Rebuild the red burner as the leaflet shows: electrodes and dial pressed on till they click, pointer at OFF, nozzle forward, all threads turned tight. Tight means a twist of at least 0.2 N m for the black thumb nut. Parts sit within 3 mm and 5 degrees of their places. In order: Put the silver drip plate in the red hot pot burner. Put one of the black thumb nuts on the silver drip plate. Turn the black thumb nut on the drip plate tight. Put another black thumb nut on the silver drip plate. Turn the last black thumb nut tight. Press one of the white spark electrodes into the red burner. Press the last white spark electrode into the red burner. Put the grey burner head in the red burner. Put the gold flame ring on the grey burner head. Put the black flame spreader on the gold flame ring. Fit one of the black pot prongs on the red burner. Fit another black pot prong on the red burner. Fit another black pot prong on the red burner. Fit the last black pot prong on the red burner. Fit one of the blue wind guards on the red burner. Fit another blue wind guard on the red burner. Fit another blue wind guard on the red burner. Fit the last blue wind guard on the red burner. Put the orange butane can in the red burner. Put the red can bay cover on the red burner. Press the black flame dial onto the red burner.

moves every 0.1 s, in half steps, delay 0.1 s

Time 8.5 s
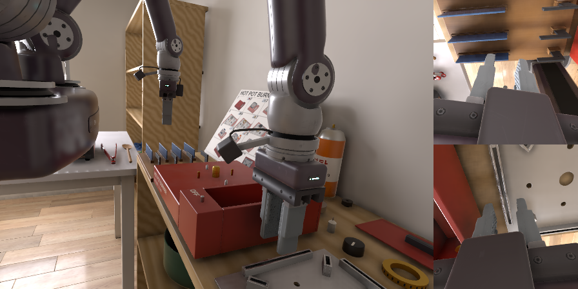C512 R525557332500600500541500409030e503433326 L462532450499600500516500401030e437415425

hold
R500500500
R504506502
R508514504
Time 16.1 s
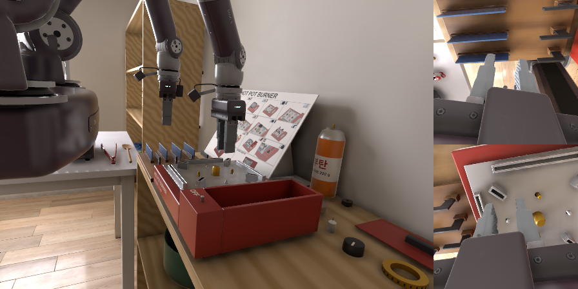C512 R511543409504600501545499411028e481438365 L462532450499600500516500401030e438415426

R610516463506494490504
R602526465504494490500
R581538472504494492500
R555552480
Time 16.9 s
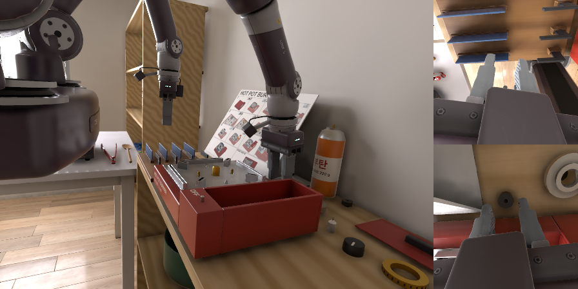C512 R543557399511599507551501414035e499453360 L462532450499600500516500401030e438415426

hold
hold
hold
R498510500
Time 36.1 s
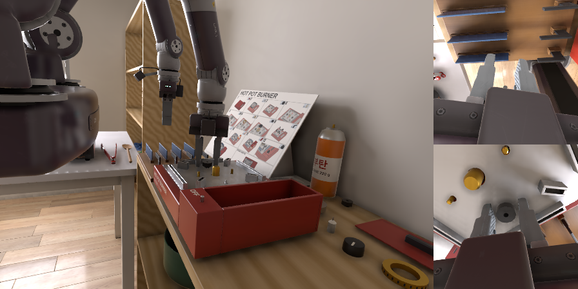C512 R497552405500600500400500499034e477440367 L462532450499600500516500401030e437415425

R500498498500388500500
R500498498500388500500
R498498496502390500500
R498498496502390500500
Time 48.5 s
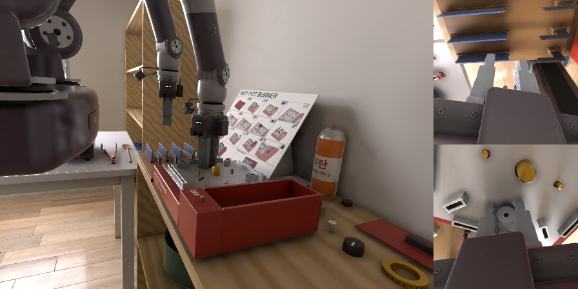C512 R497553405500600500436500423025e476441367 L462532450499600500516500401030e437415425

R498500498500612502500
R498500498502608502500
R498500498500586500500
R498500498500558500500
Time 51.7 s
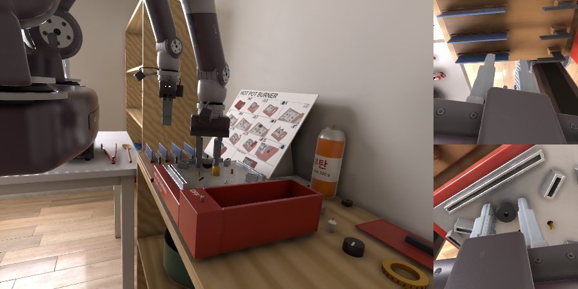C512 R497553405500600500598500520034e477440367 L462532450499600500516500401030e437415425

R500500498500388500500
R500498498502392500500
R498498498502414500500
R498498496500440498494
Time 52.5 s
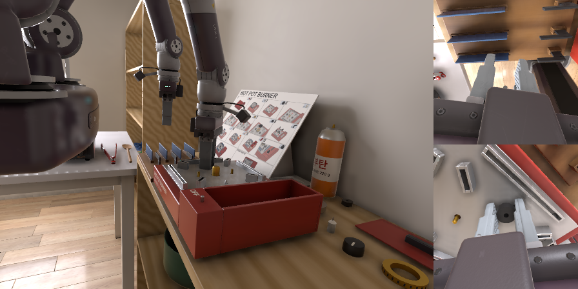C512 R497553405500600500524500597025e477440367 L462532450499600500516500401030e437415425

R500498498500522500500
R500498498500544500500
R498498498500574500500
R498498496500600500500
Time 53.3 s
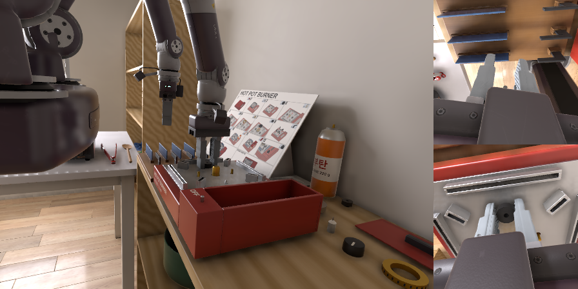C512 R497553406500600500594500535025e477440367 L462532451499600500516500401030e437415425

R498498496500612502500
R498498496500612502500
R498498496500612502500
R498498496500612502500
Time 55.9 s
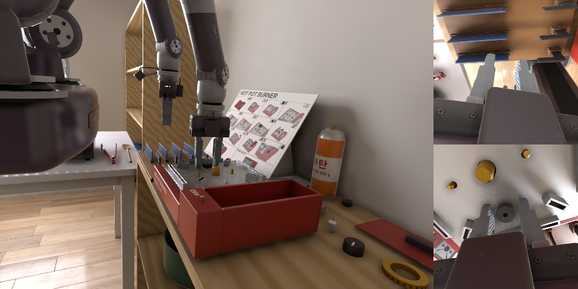C512 R497553405500600500403500477036e477441367 L462532450499600500516500401030e437415425

R502462494500498500500
R509448486500492498500
R526450467502480496500
R547468442504462492500
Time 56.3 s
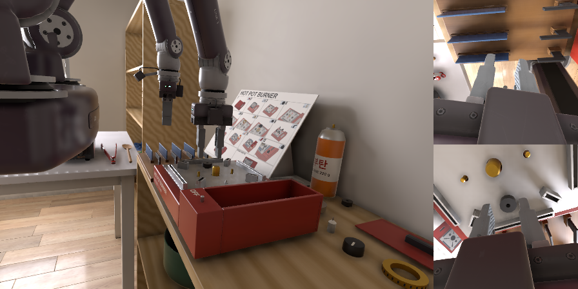C512 R498544404501600501404501473036e476435364 L462532451499600500516500401030e437415425

R568484423505448488500
R578494413505440486500
R586498416505434484500
R592498422503428480500
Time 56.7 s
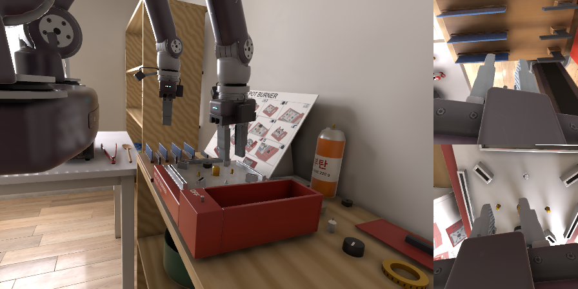C512 R513541387508599507423510437036e481428353 L462532450499600500516500401030e437415425

R601498437501426478500
R610498451499422476500
R617498471497422472500
R621498491497422470500
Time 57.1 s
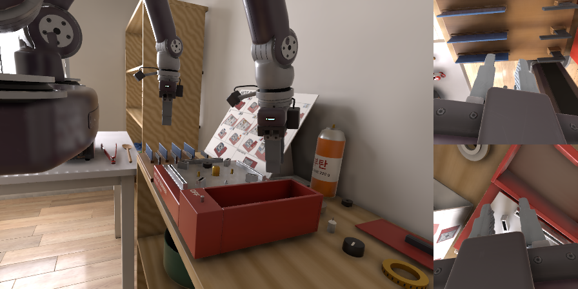C512 R536541375517597516472520406036e491429343 L462532450499600500516500401030e437415425

R622498512495426470500
R619496529493430470500
R612498545493434470500
R608502555493438470500
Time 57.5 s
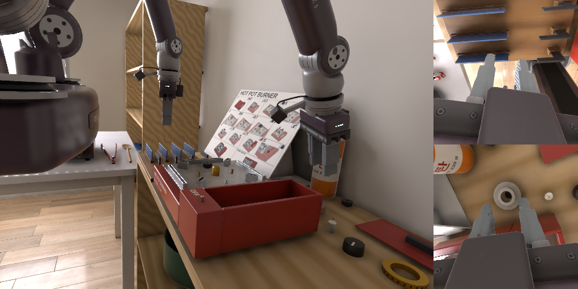C512 R562541379526594524530516406036e501438340 L462532450499600500516500401030e437415425

R596512554493446472500
R580530548495456476500
R558548537499468480500
R535562522501480486500
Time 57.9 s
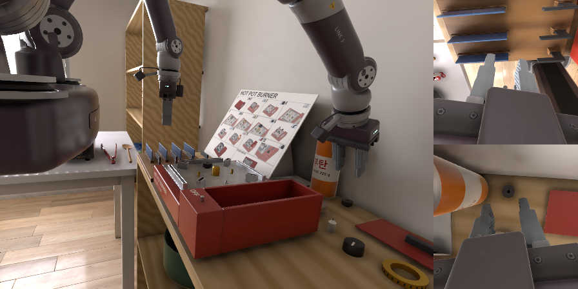C512 R582546390531590531565504424036e511455344 L462532450499600500516500401030e437415425

R518558511500490492500
R506544504
R500526500
R498512500
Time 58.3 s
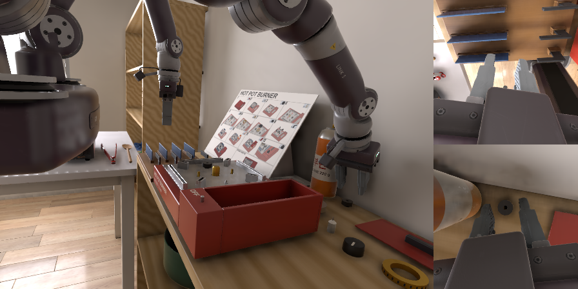C512 R586557393533589533570500428036e514469346 L462532450499600500516500401030e437415425

hold
hold
R498498498
R498504500
R498516504
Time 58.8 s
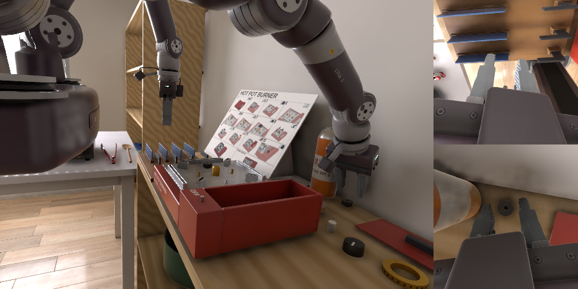C512 R586558393533588533570500428036e514470346 L462532450499600500516500401030e437415425

R498528504
R498534502
R498530500
R498518498
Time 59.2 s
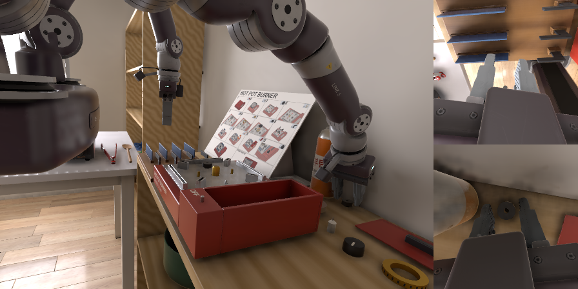C512 R585565394533589533570500428036e514476347 L462532450499600500516500401030e437415425

R498508498500498500494
hold
R498498498500500498494
hold
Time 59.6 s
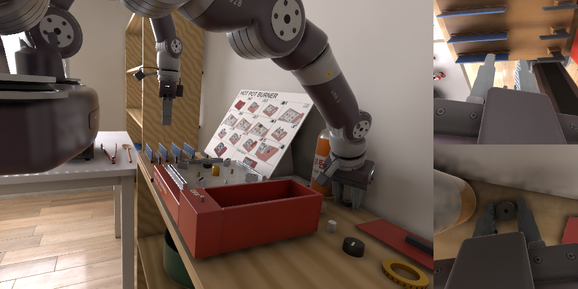C512 R585567394533589533570500429024e515478347 L462532450499600500516500401030e437415425

R498498500500500500494
hold
R498490498
R498478498
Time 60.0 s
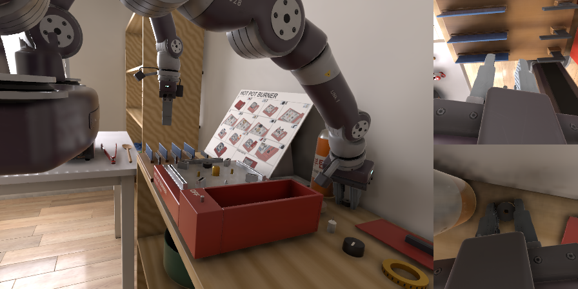C512 R585566394533588533570500429024e515478347 L462532450499600500516500401030e437415425

R488464497500492500500
R464454494500480500500
R434452489500460500500
R403458484500440502500
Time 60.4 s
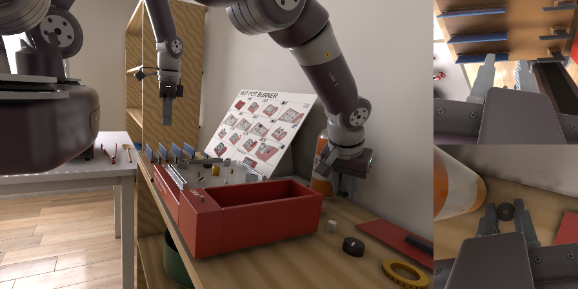C512 R580558393530588536577499437024e513469346 L462532450499600500516500401030e437415425

R383464481500428502500
R375466480500424502500
R373466480500422502500
R371466478500422504500
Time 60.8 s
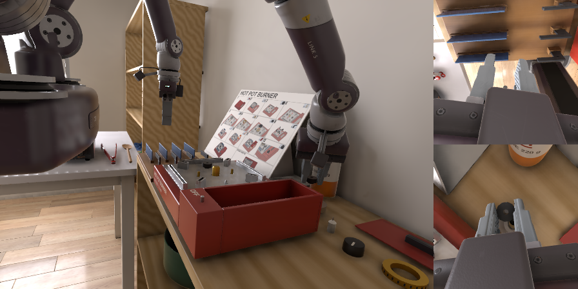C512 R555551389509588546599499484024e506454340 L462532450499600500516500401030e437415425

R371466476500422504500e472452489 Le500500500
R373466474500422502500
R375466472498422502500
R377468472498424502500
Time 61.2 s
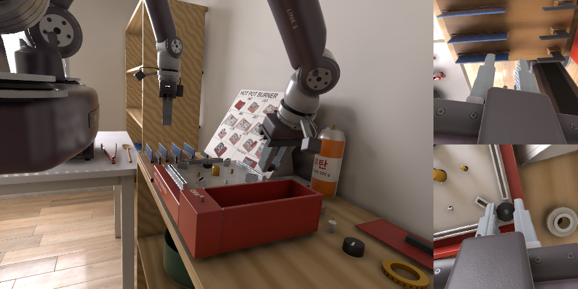C512 R528543384482588543591499541024e498443337 L462532450499600500516500401030e437415425

R397486475500436502500
R427516481500454504500
R457532488500472502500
R480534495
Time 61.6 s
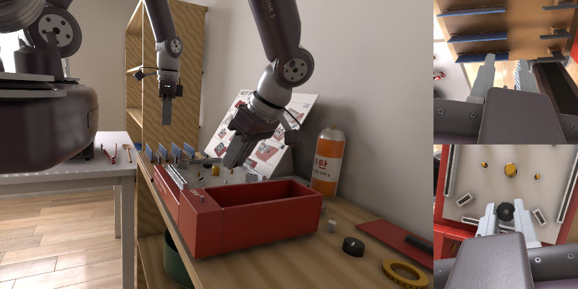C512 R509543380465588532567500574024e492439338 L462532450499600500516500401030e437415425

R494524498
R498510498500500500500
hold
hold
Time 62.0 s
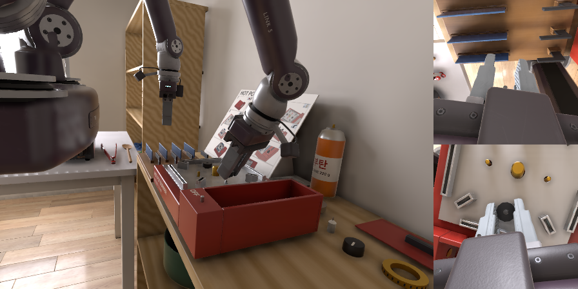C512 R508547380464588531565500576024e493442339 L462532450499600500516500401030e437415425

hold
R500504496
R500510496498500500500
R498512498
R498508498
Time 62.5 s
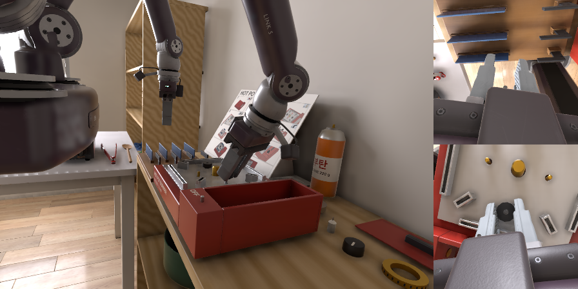C512 R508549380464588530565500576024e493443339 L462532450499600500516500401030e437415425

R498506498
R498508498
hold
hold
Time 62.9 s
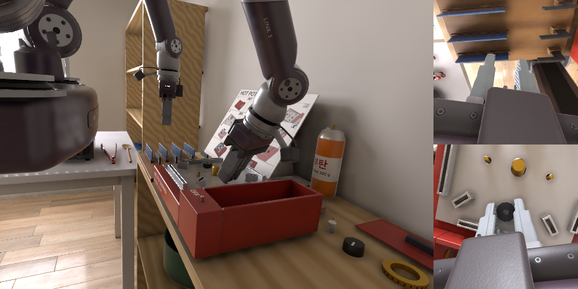C512 R508550380464588530565500576024e494444340 L462532450499600500516500401030e437415425

R500504498
R500500498
R502500498
R502500500
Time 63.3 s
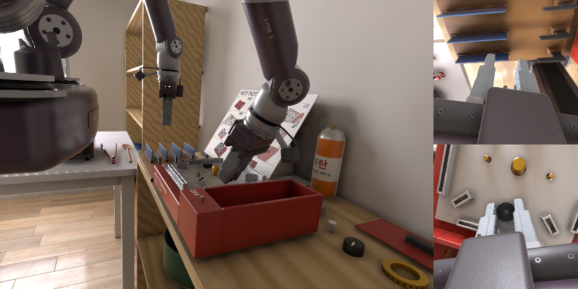C512 R508550380464588530565501576024e494444339 L462532450499600500516500401030e437415425

R498500502
R496500502
R494500500
hold
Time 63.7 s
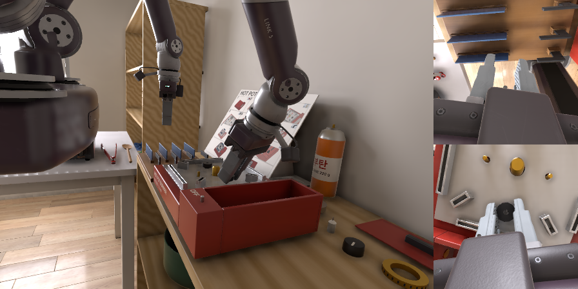C512 R508550380464588530565501576024e494444340 L462532450499600500516500401030e437415425

R494500498
R494500496
R496500494
R500500494
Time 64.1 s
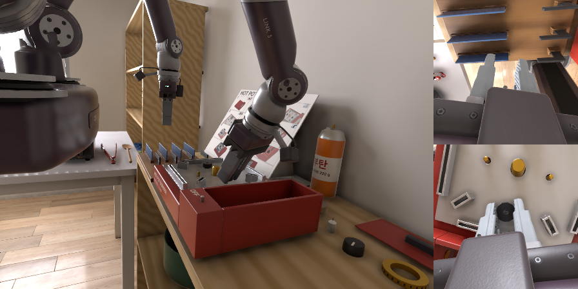C512 R508550380464588530565500576024e494443340 L462532450499600500516500401030e437415425

R502500496
hold
R502502498
R500504500
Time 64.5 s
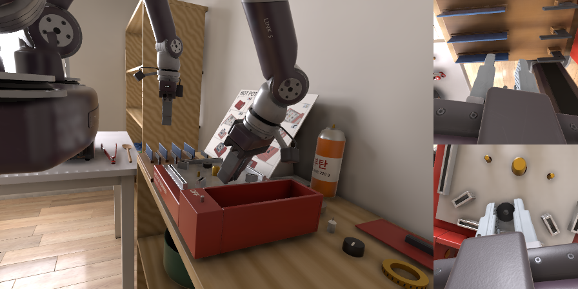C512 R508550379464588530565501576024e494444339 L462532450499600500516500401030e437415425

hold
R498506500
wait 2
R500504502
R502502504
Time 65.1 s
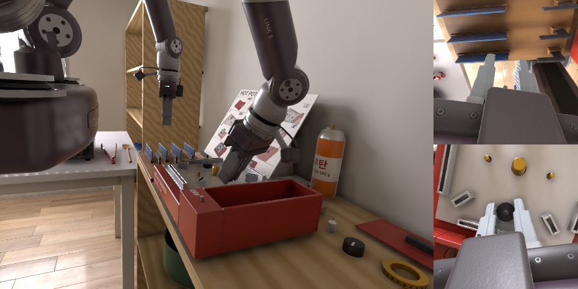C512 R508550379464588530565501576024e494444339 L462532450499600500516500401030e437415425

R500500504
R496502504
R494502502
R492502498
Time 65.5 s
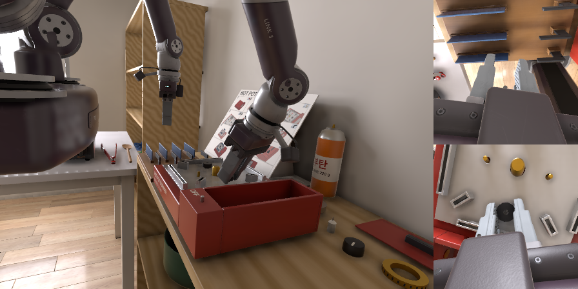C512 R508550380464588530565501576024e494444340 L462532450499600500516500401030e437415425

R494502496
R496502494500500500500
R498502492
R500502494
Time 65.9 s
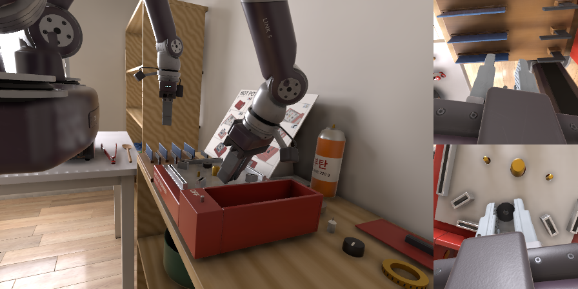C512 R508550380464588531565500576024e494443339 L462532451499600500516500401030e437415425

R502502496
R504502500
R504502502
R502502504
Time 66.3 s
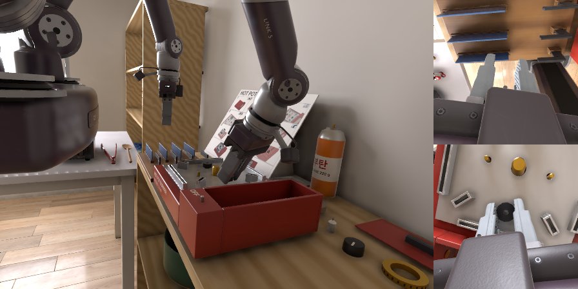C512 R508550379464588530565501576024e494444339 L462532450499600500516500401030e437415425

R498504502
R498506500
R496506498
hold
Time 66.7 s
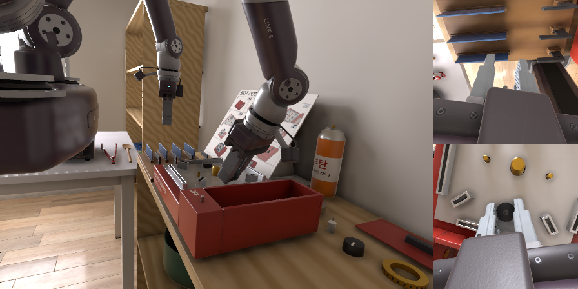C512 R508550380464588530565500576024e494444340 L462532450499600500516500401030e437415425

hold
R494504500
R492502502
R492500500
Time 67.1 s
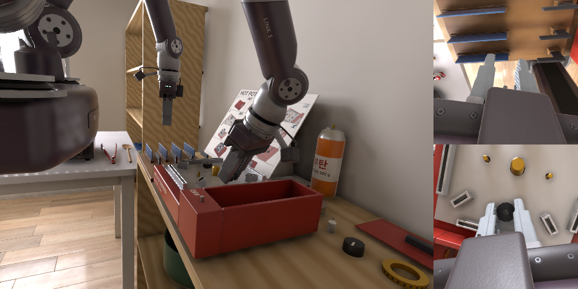C512 R508550380465588530565500576024e494444339 L462532450499600500516500401030e437415425

R492500496
R496500494
R500502492
R504502494
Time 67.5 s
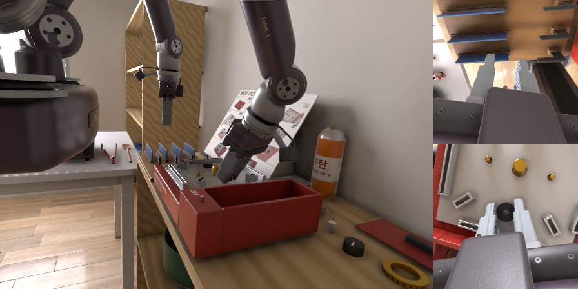C512 R507550379464588530565500576024e493443339 L462532450499600500516500401030e437415425

R506502498
R506502502
R506500504
R502500506
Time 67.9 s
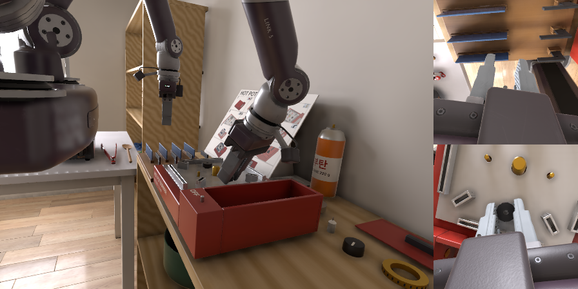C512 R508550379464588530565501576024e494444339 L462532450499600500516500401030e437415425

R496500506
R492500502
R490502498
hold
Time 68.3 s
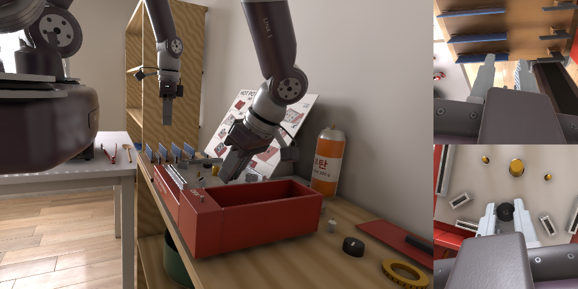C512 R508550380465589530565500576024e494443340 L462532450499600500516500401030e437415425

R496504496
R500502496
R502502494
hold
